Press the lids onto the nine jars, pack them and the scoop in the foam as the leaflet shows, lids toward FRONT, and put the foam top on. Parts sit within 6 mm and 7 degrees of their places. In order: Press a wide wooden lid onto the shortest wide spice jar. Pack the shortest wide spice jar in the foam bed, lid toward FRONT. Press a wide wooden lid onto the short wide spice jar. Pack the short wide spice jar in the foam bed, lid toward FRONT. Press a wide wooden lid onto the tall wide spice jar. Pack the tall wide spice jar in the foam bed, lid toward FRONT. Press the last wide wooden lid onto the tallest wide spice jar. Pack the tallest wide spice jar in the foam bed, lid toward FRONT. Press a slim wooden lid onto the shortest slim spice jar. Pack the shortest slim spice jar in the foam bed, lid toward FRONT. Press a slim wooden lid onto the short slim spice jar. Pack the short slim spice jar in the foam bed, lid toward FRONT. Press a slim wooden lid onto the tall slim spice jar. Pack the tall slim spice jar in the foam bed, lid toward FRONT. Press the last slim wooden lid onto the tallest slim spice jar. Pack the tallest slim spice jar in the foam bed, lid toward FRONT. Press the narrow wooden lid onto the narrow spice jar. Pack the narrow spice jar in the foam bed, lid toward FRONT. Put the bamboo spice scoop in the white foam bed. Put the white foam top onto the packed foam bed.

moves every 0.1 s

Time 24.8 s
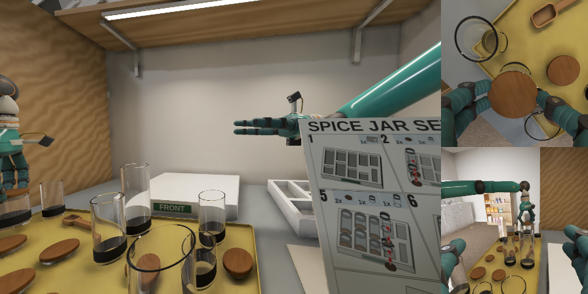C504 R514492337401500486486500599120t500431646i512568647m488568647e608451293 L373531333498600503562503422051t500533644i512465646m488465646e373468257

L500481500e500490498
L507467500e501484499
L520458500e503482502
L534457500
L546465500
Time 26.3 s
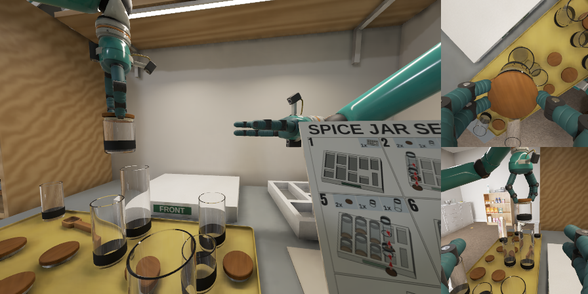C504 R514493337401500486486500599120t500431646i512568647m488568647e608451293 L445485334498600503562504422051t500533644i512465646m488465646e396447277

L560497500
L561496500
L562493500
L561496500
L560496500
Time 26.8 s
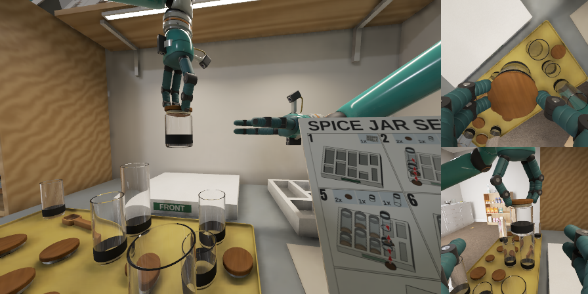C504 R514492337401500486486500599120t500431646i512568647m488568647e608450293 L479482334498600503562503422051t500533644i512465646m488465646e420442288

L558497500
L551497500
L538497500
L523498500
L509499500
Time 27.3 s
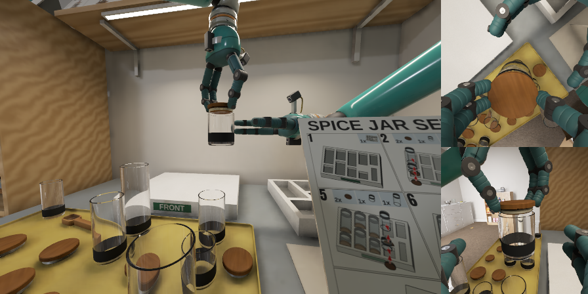C504 R514492337401500486486500599120t500431646i512568647m488568647e608450293 L500480335498600503562504422051t500533644i512465646m488465646e441440291

hold
hold
hold
R492503501t500505500i500497500m500497500
R484507501501500500500t500513500i500489500m500489500
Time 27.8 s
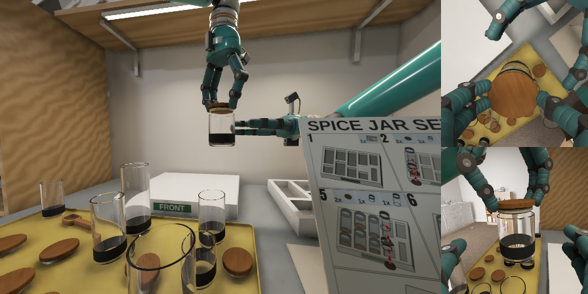C504 R511493337401500486486500599115t500434646i512566647m488566647e608451294 L500480335498600503562504422051t500533644i512465646m488465646e441441291

R480508500
R478506500t500509499i500490499m500490499
R480504499t500505500i500489500m500489500
R485501499t500504500i500489500m500489500e491500506
R492500499t500505500i500488500m500488500e493498504
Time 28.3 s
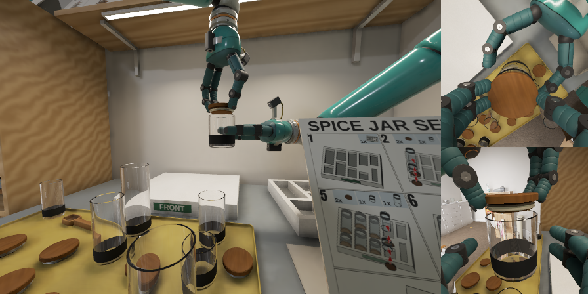C504 R502495336401500486486499599085t500446646i512549647m488549647e602453299 L500481335498600503562504422051t500533644i512465646m488465646e441441291

R497500499t500506500i500488500m500488500
Rt500508500i500488500m500488500
Rt500508500i500488500m500488500
Rt500509500i500488500m500488500
Rt500508500i500495500m500495500
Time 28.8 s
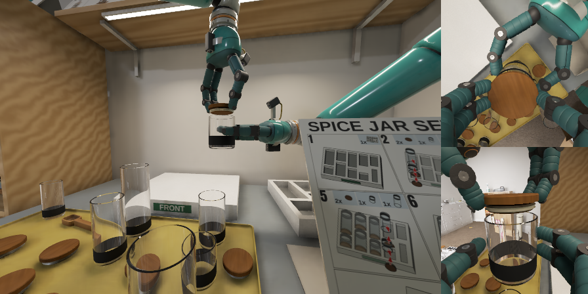C504 R501495336401500486486499599058t500458646i512533647m488533647e601453299 L500481334498600503562503422051t500533644i512465646m488465646e441441291

Rt500511500i500501500m500501500
Rt500504500i500499500m500499500
Rt500513498i500486497m500485497
Rt500527492i500472492m500472492
R500499500t500539485i500464487m500464487 L500499500
R500499500i500466488m500466488 L500494500
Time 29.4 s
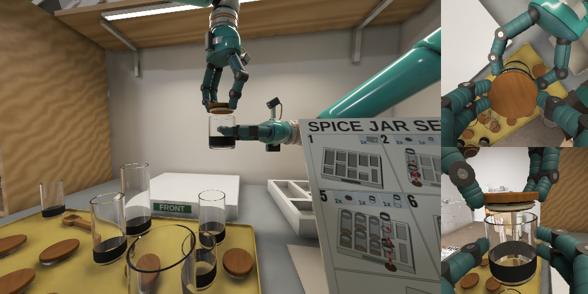C504 R501495336401500486486500599052t500462645i512532646m488531647e601453299 L500480334498600503562503422051t500533644i512465646m488465646e441441291

Rt500540485i500465488m500465488 L500487500
L500483500
L499482500501499500500
L495481500501493500500e501484494
L490487499500485500500e494483492
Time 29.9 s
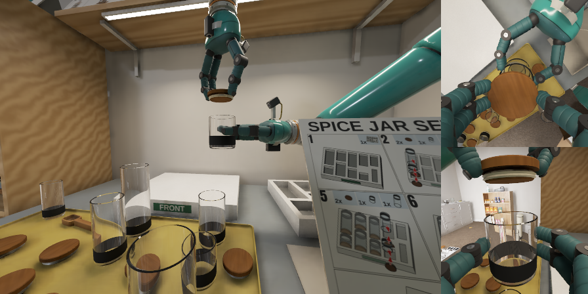C504 R501495336401500486486500599052t500463645i512532646m488531647e601453299 L499473335498600503566504425051t500533644i512465647m488465646e443436289

L483493498500473500500e486487493
L475498498500463500500
L472501498501458500500
L472502498501457500500
L472507498500457500500
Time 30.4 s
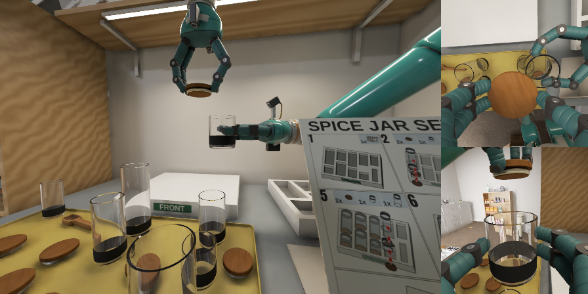C504 R501495336401500486486499599052t500463645i512532646m488531647e602452299 L486471333496600503598504482051t500533644i512465647m488465646e432431286

L472515498500457500500
L474533498500460500500
L478549498500465500500
L486558499500477500500e480520503
L493560500500489500500e486524505
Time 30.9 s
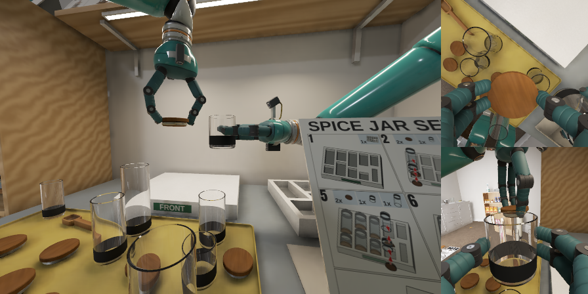C504 R501495336401500486486499599052t500463645i512532646m488531647e602452299 L474492332495600500588505547051t500533644i512465647m488465646e418438286

L497561500500494500500e490531508
L498561500500496500500e495531508
L498560500500496500500
L498561500500496500500
L498561500500496500500
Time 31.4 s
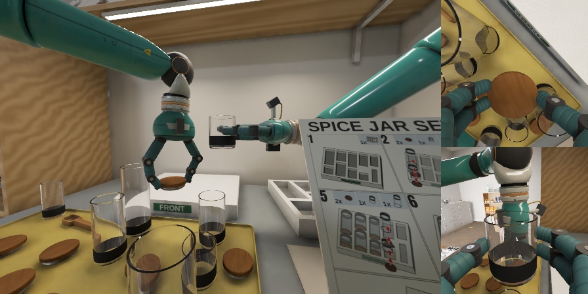C504 R501495336401500486486499599052t500463645i512532646m488531647e601453299 L472526332494600499583505555051t500533644i512465647m488465646e415455290

L498557500500497500500
L499546500500498500500
L500535500
L500523500
L500515500
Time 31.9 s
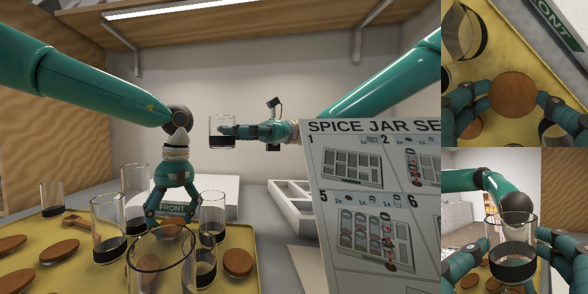C504 R501495336401500486486499599052t500463645i512532646m488531647e601452299 L471549332494600499582506558051t500533644i512465647m488465646e417468292

L500507500
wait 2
L500500500
Lt500470490i500526493m500526493
Lt500489498i500509499m500509499
Lt500501500i500499500m500499500
Lt500502500i500498500m500498500
Lt500503500i500497500m500497500
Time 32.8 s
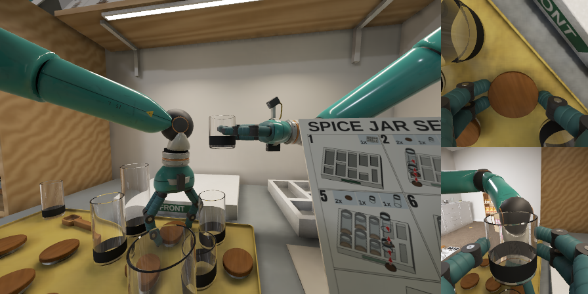C504 R501495336401500486486499599052t500463645i512532646m488531647e601453299 L471551332494600499582505558056t500536645i512463647m488463647e417469292

Lt500503500i500496500m500496500
Lt500509500i500492500m500492500
Lt500508501i500494500m500494500
hold
Lm500499500
L500498500
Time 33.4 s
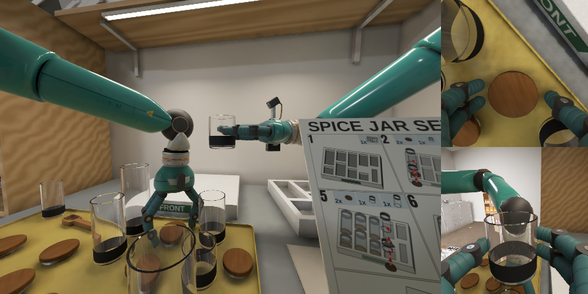C504 R501495336401500486486499599052t500463645i512532646m488531647e601453299 L471551332494600499582505558072t500545645i512456647m488456647e417469292

L500489500
L500477500
L500463498
L499452495e494470495
L498447492
